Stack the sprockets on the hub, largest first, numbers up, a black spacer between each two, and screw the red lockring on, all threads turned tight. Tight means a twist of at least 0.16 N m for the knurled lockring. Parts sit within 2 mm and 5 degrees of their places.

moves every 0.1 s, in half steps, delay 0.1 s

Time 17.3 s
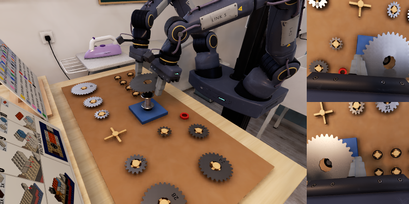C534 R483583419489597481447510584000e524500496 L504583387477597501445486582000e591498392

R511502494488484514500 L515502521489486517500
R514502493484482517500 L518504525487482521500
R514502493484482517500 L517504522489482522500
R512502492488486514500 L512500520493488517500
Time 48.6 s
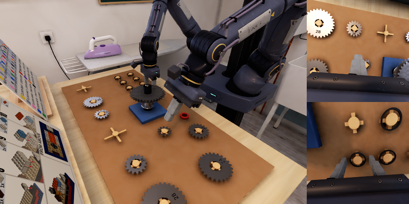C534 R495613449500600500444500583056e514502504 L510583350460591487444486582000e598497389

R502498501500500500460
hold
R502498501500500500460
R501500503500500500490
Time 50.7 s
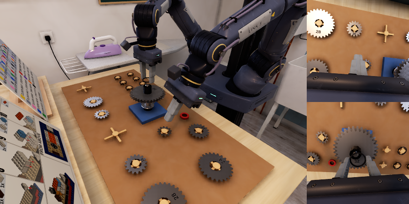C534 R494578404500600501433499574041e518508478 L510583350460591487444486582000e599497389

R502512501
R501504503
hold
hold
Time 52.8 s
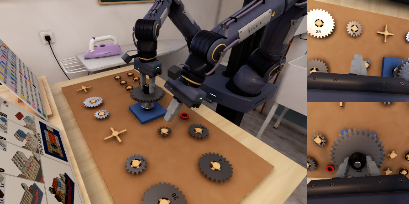C534 R494588403499600500433500574041e516511477 L510583350460591487444486582000e599497389

R501508503
R501506503
hold
hold
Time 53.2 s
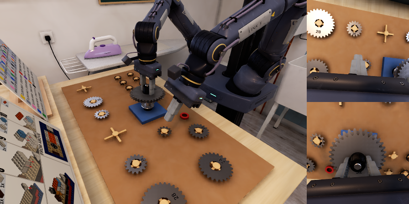C534 R494590403500600500433500574041e516511476 L510583350460591487444486582000e599497389

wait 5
R500500504500500500510
hold
hold
R501500503
R501492503e493506501 L496502500
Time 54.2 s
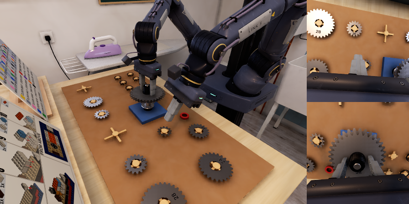C534 R494590403500600500433500574051e516511476 L510583350460591487444486582000e599497389

R501480503 L485510494
R499460502 L468524487
R501438498 L451540478
R491436490497500501460 L436550472
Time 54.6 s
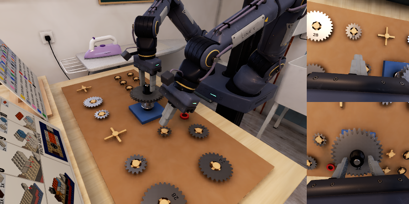C534 R493584403500600500433500574051e516511477 L505587348460591488444486582000e594500387

R476448473494502504460 L426558468
R460470456491506507460 L426558468
R445488439488506508500 L432554471
R437506432485506511463 L443542475
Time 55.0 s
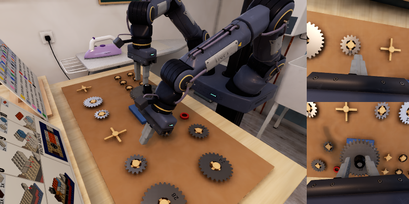C534 R487574395496600494435502576029e517512474 L489600340460591488444486582000e579514382

R438524434485508511500 L464528483
R441540438482508512500 L480514492
R448556442481508514500
R453568451481510516500
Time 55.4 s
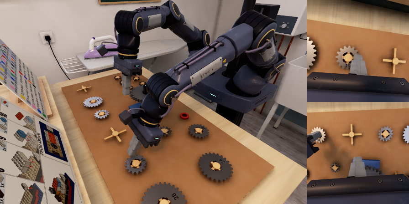C534 R473581380488598483439506579000e516525462 L482606337460591488444486582000e571525379

R459576458481510514500
R463576464482508512500 L501498503
R468576468483506510500
R475562475487506510500
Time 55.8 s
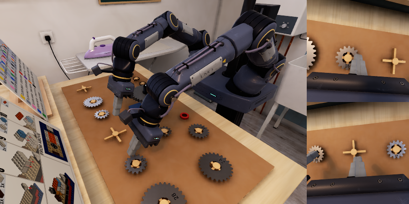C534 R464598371478593472443511582000e514534457 L482606337460591487444486582000e571525380

R484542485491504507500
R492520493494502504500
hold
hold
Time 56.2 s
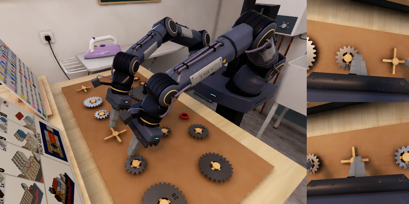C534 R461606367473591468445513582000e513540455 L482606337460591487444486582000e571525380

R501498503
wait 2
B500503500
B500512500
B499525500
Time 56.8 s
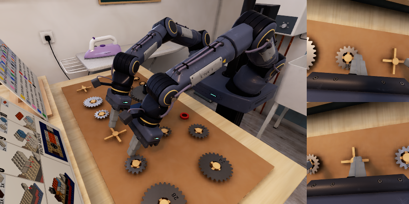C534 R461606367473591468445513582000e513540455 L482606337460591487444487582000e571525379

B499538500
B499547501
B499555501
B499559501
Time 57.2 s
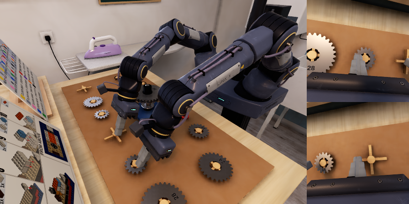C534 R469606357473591467445513582000e522540442 L489606327460591487444487582000e580525366

B499561500
B499559501
B499555501
B499549501
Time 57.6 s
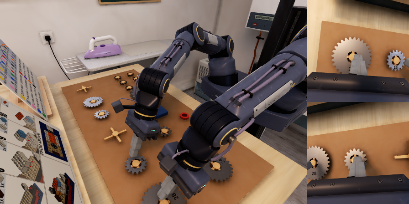C534 R486606332473591468444513582000e537540420 L507606302460591487444486582000e595525345

B499538500
B499526500
B500514500
hold
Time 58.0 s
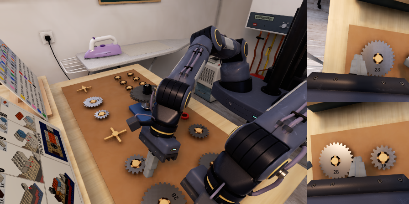C534 R496606318473591468444513582000e547540406 L517606287459591488444486582000e605525331

hold
hold
hold
hold
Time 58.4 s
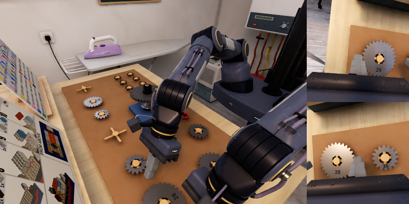C534 R496606317473591467444513582000e548540405 L517606287460591487444487582000e606525330

hold
R501500503 L501500503
R500508504 L499508504
R500516506 L499516504
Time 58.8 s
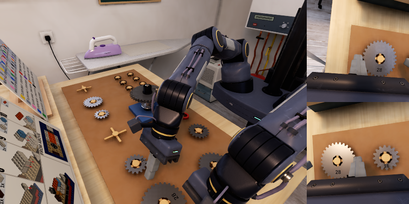C534 R496606317473591467444513582000e548540405 L517606287460591487444486582000e606525330

R500524506498500499500 L497522503500502500500
R500528506 L497526503
R500524504 L499522504
R501516503 L500516504499500502500
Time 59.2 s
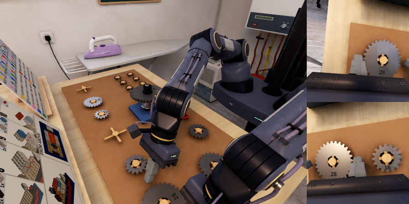C534 R496612318473591467444514582000e547542406 L516612287460591488445486582000e604528329

R505506498 L496506509
R510502491 L492500514
R512498487 L491498516
R511498489 L494500515
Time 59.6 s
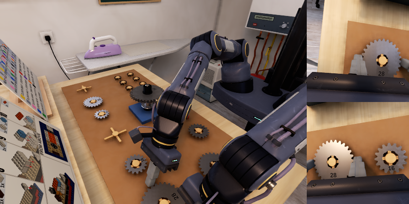C534 R497614316473591467444513582000e547543404 L515614288459590487445486582000e603529329

R511498489498500499500 L493500517
R512496492 L493498517
R512488492 L494490515
R511476494 L495478517
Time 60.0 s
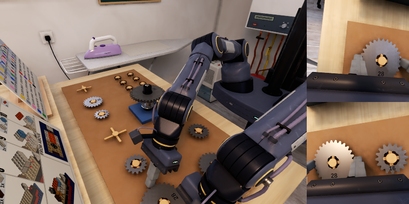C534 R497614316473591468445513583000e548545403 L515613289460591486444487582000e603529330

R513462505 L499464530
R517456522496496500500 L503456546501500503500
R520454542496494500500 L505454569500498504500
R523456561496494500500 L509458585
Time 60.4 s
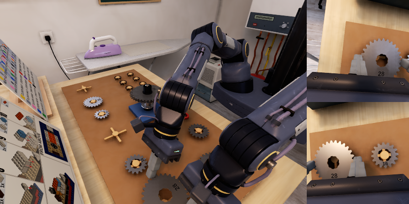C534 R498606320472590468444512582000e548537407 L516606293460590485443488581000e605523333

R524458568494494500500 L510458592500498504500
R526458569493492501500 L511458595500498504500
R526458571495492502500 L513456596500498504500
R526456569496492500500 L514458594500496504500
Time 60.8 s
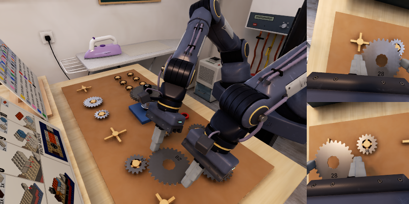C534 R500598337471589464441513580000e547519422 L520598310458589482441488580000e609510343

R526458569496494500500 L512458593500496504500
R526458571496494500500 L511456595500498504500
R528458569496492500500 L514456594500498504500
R527458567496492500500 L515458592500496504500
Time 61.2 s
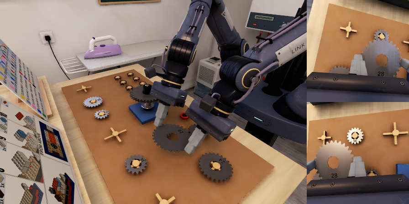C534 R503589354471588462438513577000e550506439 L524589328457588479438488577000e614499357

R527458567496492500500 L513458591500496506500
R525460566496492500500 L512458589500496506500
R525462562496492500500 L511460584
R526468549496494500500 L510466573502498505500
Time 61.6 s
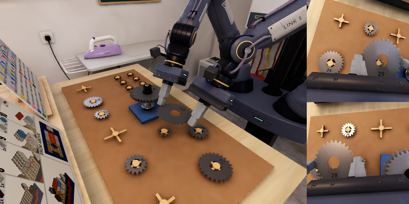C534 R506581370471587459435513575000e555497455 L527581345456587476435488575000e620492370

R522476532 L506474554
R517484517498496499500 L502482538
R514492501 L497488525501500503500
hold
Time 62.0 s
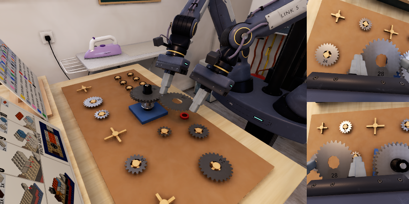C534 R508577378470586458434513574000e559494465 L529577354456586475434488574000e624490376

R512496492
hold
B500499500
B500492500
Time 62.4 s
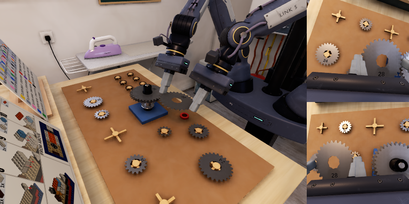C534 R508577379470586459434513574000e560494465 L529577354456586474434489574000e624490377

R513498490496496499500 B500479500
B500465500
B501453500
B501446500
